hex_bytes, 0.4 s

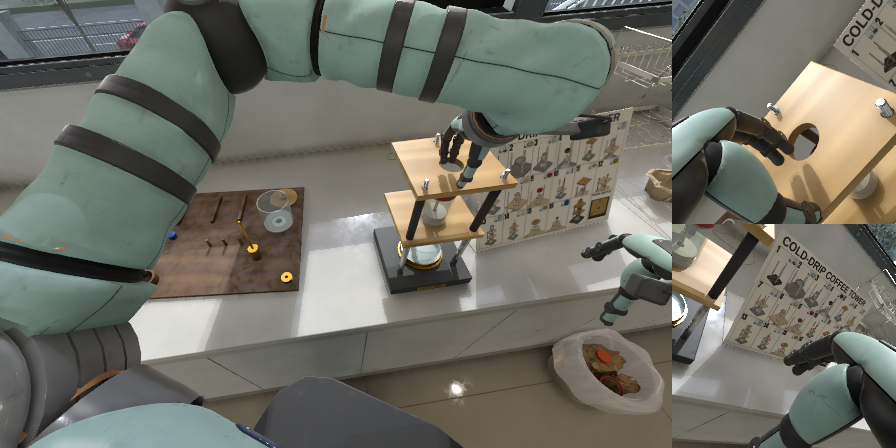R 340 331 160, -1 100 0, 38 0 93, 81, tips 13 -10 103, 18 89 104, 3 90 105. L 180 270 332, 0 100 2, 5 2 -100, 46, tips 13 -10 104, 20 -69 106, 5 -68 106. Base. Head 22 45. Camera 1384, -3 77 64, 100 4 0

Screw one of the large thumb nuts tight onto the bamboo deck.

8067FF7FE8008008000008008008008008008008008008004E98027687ED80DB849B480377C7F28008487F17FF8427F1800800800800800
